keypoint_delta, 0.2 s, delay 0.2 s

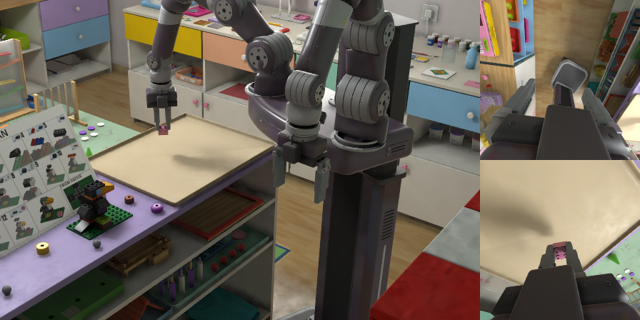R -237 899 2004, 1 100 0, -99 1 -17, 24. L 135 702 1250, 0 100 0, -76 0 65, 94. Base. Camera 1777, 1 45 89, 100 -1 0

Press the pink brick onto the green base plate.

R484484398488500505513500496 L500500499500500501500501501 B500500500
